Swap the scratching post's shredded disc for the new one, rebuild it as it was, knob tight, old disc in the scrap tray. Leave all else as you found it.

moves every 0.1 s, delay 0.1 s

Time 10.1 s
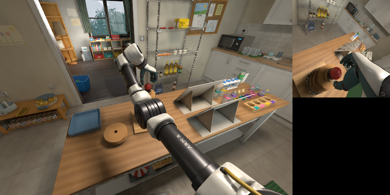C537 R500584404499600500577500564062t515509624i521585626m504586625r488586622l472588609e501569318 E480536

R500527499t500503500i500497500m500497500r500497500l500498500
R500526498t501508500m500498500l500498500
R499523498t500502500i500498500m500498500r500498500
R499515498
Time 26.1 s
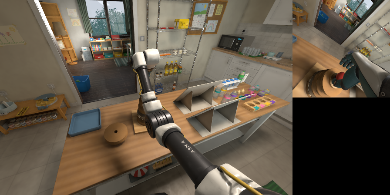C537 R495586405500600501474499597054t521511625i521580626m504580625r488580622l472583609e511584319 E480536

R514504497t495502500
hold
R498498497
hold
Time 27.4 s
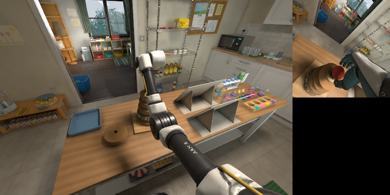C537 R500588404500600500474500597052t515513625i521580626m504580625r488580622l472583609e515587318 E480536

R499502498500516500500
R498506498500532501500
R497510498500542500500
R497510498500543500500
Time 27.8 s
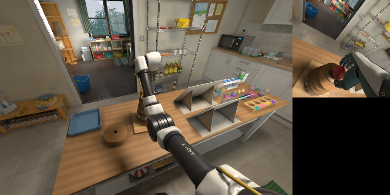C537 R500590404499600500499500600052t515513625i521580626m504580625r488580622l472583609e512588317 E480536

R498509499500543499500
R499509499500544500500
R500509499500544499500
R499509499500541500500t500505500i500495500m500495500r500495500l500494500
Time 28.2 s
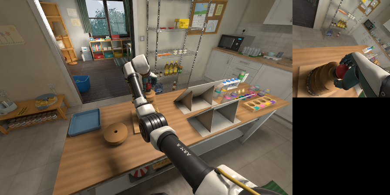C537 R500594404499600500553501585052t515513625i521580626m504580625r488580622l472583609e505585315 E480536

R499505499500528499500
Rt500505500i500495500m500495500r500495500l500494500
Rt500505500i500494500m500495500r500495500l500494500
Rt500504500i500494500m500495500r500495500l500494500
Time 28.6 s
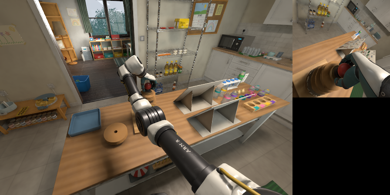C537 R500597404500600500577500564042t515518625i521575626m504575625r488575622l472576609e502577316 E480536

Rt500505500i500494500m500495500r500495500l500494500
Rt500505500i500499500m501500500r500495500l501495500
Rt500501500i500497500m500499500r500494500l501496500
Rt501509498i500493498m500498499
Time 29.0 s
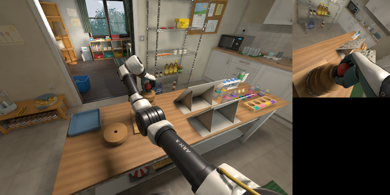C537 R500596404500600500577500564036t515522625i521572626m504572625r488568622l472569609e502577316 E480536

Rt501517495i500489497m500494498l500499500
R500499498500497500500t502521494i499486496m500493498
R499498498500482501500i499487497
R499498498500465501500t501520495m500493498l500499500
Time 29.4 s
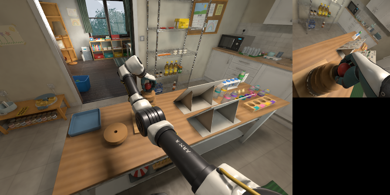C537 R500597404500600499575500566032t516524624i521570625m504571625r488565622l473567609e502578316 E480536

R499498497501454500500i500486497
R500497497501451500500
R500497498500450500500
R500497498500450500500
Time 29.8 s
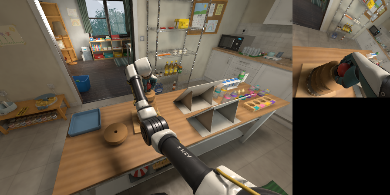C537 R500597404500600500527500596032t516524624i522570626m503571625r488565622l473567609e506589314 E480536

R500497498500450500500
R500497498501450500500
R500497498500450500500
R500496499500450501500
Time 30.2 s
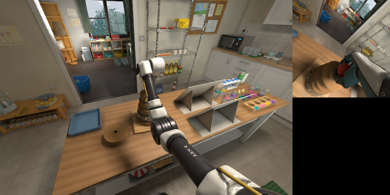C537 R500597404500600500463500593032t516523624i522570626m503571625r488565622l473567609e516592316 E480536

R500496499500450501500
R500496499500451501500
R500496499500457501500
R500496499500463501500t499521494i499488497m501494499
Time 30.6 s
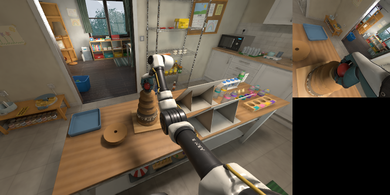C537 R499596403500600500415500552032t516523624i522569626m503570625r488565622l473567609e525585322 E480536

R499497499500469500500
R499497499500478500500
hold
hold
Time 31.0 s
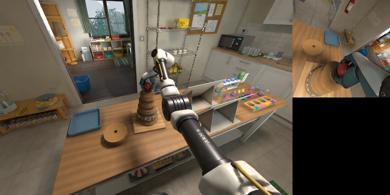C537 R500596403500600499402500518032t516523624i522569626m504570625r488565622l473567609e526570327 E480536

hold
hold
R501485499
R505475500500502500500
R522475504500507500500
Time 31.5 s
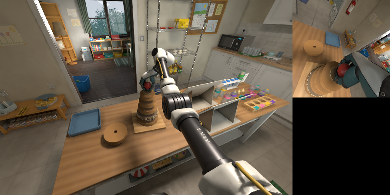C537 R500594404499600500401499517032t516523624i522569626m504570626r488565622l473567609e526568327 E480536

R541489505500512499500
R554507505500515500500
R554521502500515500500
R549534500500514500500
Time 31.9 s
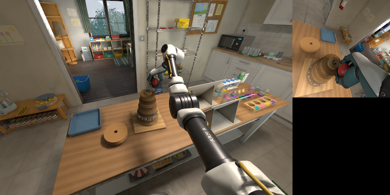C537 R515592406499600500405499531032t514523624i522570626m504571626r488565622l473567609e534568327 E480536

R542540499500513500500
R534547500500513500500
R529551501500514500500
R523555503500514500500
